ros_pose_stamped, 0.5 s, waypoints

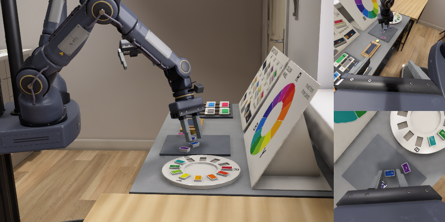R 544 -346 42, 15 -29 -95, -88 -47 1, 37. L 429 49 233, 13 -72 -68, -99 -13 -5, 110. Camera 234 -1562 453, 18 95 -25, 98 -19 -4
right_pose: {position: {x: 0.5439, y: -0.3456, z: 0.0419}, orientation: {x: 0.846, y: -0.507, z: 0.141, w: 0.087}}
right_gripper: {position: 0.0372}
left_pose: {position: {x: 0.4293, y: 0.0492, z: 0.2334}, orientation: {x: 0.683, y: -0.609, z: 0.316, w: 0.248}}
left_gripper: {position: 0.1100}

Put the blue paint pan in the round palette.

right_pose: {position: {x: 0.5439, y: -0.3452, z: 0.0285}, orientation: {x: 0.846, y: -0.507, z: 0.142, w: 0.087}}
right_gripper: {position: 0.0419}
left_pose: {position: {x: 0.4294, y: 0.0493, z: 0.2334}, orientation: {x: 0.683, y: -0.609, z: 0.316, w: 0.248}}
